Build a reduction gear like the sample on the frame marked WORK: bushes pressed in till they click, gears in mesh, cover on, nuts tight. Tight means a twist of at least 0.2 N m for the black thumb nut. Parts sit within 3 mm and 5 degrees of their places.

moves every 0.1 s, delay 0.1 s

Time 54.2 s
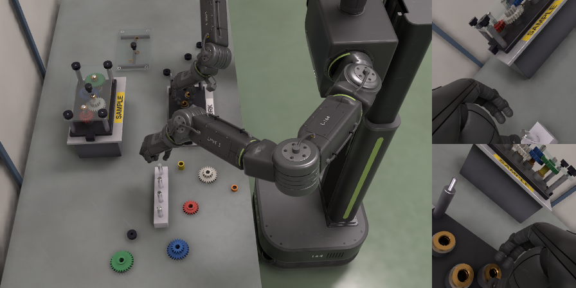C554 R474783495500600500400500503012t512528605i520552605m505552606r492534555l482533550e502705563 L461772432500600500599500490022t513478604i520443605m505443605r492466556l482467550e542710384

R501500501500497500500t502521492i498490497m500490496r500500498l500500499e501492498 L501524501
R501499501500497500500t500501500i500498500m500499500r500500501l500499500 L501519501
R501499501500496500500t501514494i499492497m500492497r500500499l500500499 L501513501
R501499501500496500500t502513493i499492497m499492496r500500497l500500498
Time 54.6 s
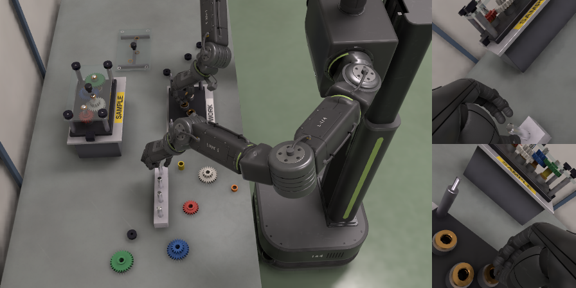C554 R474783495500600500400500500000t513537602i519548604m505547604r492534555l482533550e502703562 L461779432500600500599500490022t513478604i520443605m505443605r492466556l482467550e541712385

R501500501t500498501i500501501m500500501r500500501l500500501
R501502501t500499501i500500501m500500501r500500498l500500498
R501505501t500495503i500501501m500503502r500501498
R501506501t499493502i500501500m500503501r500500501l500500501
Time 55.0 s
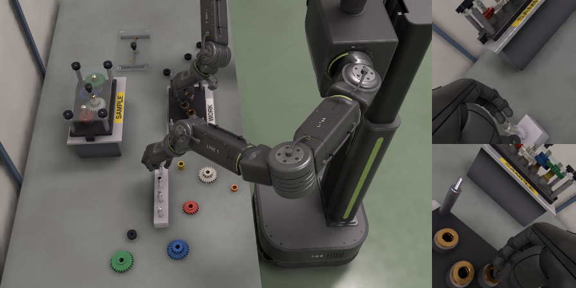C554 R474783495500600500400500497000t513538602i520547605m505545604r492534554l482533548e502703563 L461780432500600500599500490022t513478604i520443605m505443605r492466556l482467550e541713385

R501507501r500500502l500500501
R501508501r500499502
R501510502t500495501i501502501r500500501l500500501
R501511502t500494502m501503502r500500501
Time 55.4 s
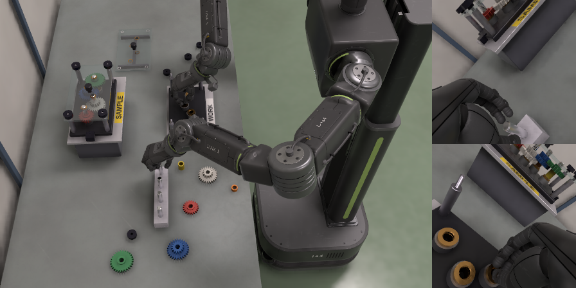C554 R474784495499600500400499497000t513534603i519546604m505546604r492533554l482533549e502704563 L461780432500600500599500490022t513478604i520443605m505443605r492466556l482467550e541713385

R502512502i501503502
Rt500493502m501504502
R502508501t500493502i501505503m501505503
R502504501t500492502i501506503
R503499501t500492502m500506503
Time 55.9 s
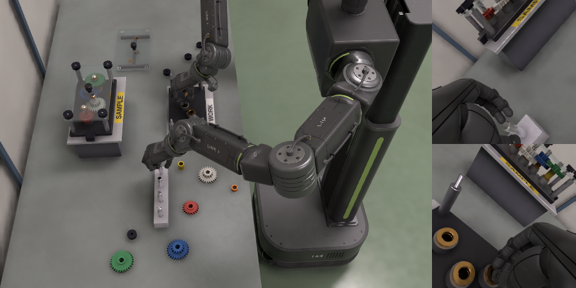C554 R473784495499600499400498497000t513534604i519545604m505546604r492534555l482533550e502705563 L461780432500600500599500490022t513478604i520443605m505443605r492466556l482467550e541713385

R503494501t500491502i502508502
R502492501i502508502m500506502
Rt500497501i501504501
Rt500503499i499498499m500498499
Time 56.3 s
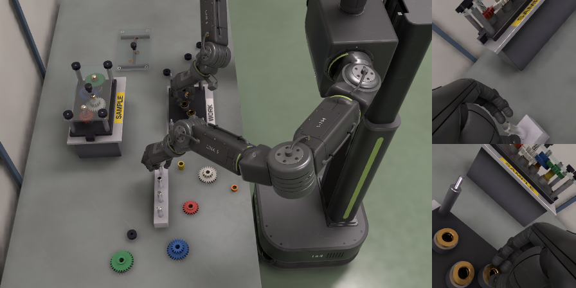C554 R474783495500600500400500497013t513526605i521551607m505551607r492534555l482533550e502704563 L460780432500600500599500490022t513478604i520443605m505443605r492466556l482467550e541713385

Rt500505499i499496499
Rm500496499
R501499501i500498499m500498499
R501498502500499500500t500498499i500502499m500502499 Lt500497500i500502500m500503500
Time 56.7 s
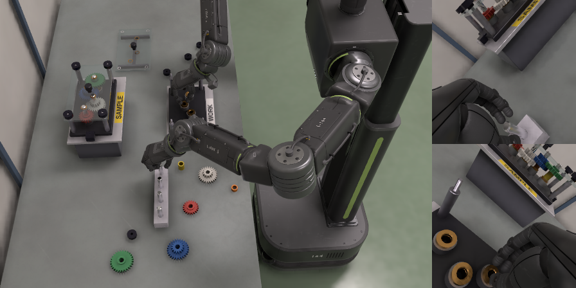C554 R474782495500600500400500497007t513529605i520549606m506549606r492534555l482533550e502703564 L461780432500600500599500490022t513478604i520443605m505443605r492466556l482467550e541713385

R502492508500498500500t500493500i500507500m500507500e503491508 L501499501500501501500t500495500i500504500m500505500
R502484516500496500500m500507500 L502499501500502501500t500495500
R502476529500494500500i500505500 L502499501500503500500t500495500i500504500m500505500
R504471539500493500500 L502499501500503500500t500496500i500504500m500505500
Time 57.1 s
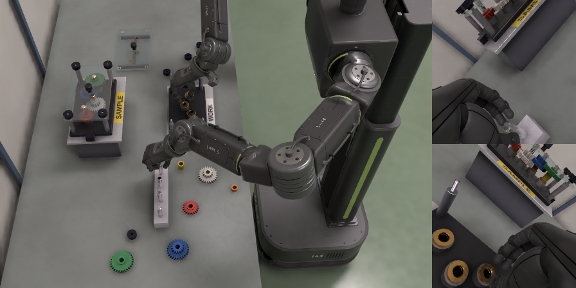C554 R474780497500600500400500495016t513525604i520554606m506554605r492534555l482533550e503701566 L461780432500600500599500489015t513474604i520446605m505447605r492466556l482467550e541713385

R504469546500494500500e523478552 L501499501499504500500t500496500i500504500m500505500
R505468548500494499500e527480552 Lt500496500i500504500m500505500
R504468548500494499500e531482552 L501499500500504500500t500499500i500504500m500501500
R504469548500493499500e535486552 L501499500500503500500t500501499i500505500
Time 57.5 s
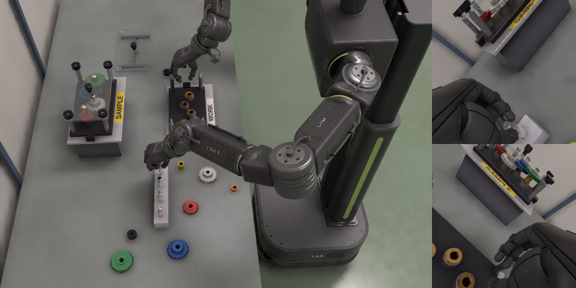C554 R475771511500600500401500487020t513523605i520555605m506556605r492534555l482533550e510694582 L461780432500600500599500485007t513471605i520451605m505452606r492466556l482467550e541713385

R504470550500493500500e539491551 L501495500t500501499i500504500
R504473549500494500500e539501549 L501489501500501500500t500493498i499501499m500504498r500500499
R504482541500495500500e533511543 L501477502500501500500t501487497i499501499m500506498r500500497l500500498
R504492531500495500500 L502465504500502500500t501488497
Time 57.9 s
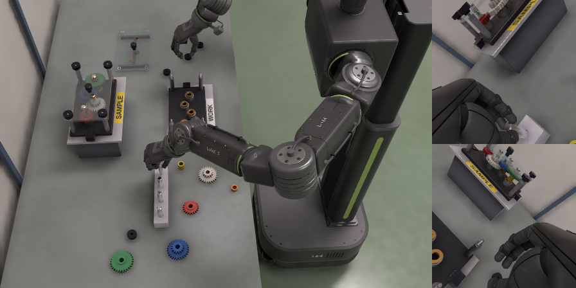C554 R475761526500600500402500480020t513523605i520555605m506556605r492534555l482533550e522691600 L461779432500600500598500482006t513472604i520454605m505452606r492466556l482467550e542712384

R502498518 L504456510t501491498i499503499l501500498
L507453519500503500500t500492498m499507497r500500498l501500498
L512459531500503500500t500491497i499505498r500500498e495480507
R501500501 L515468542500503500500t500489496m499507496r500500498l500500498
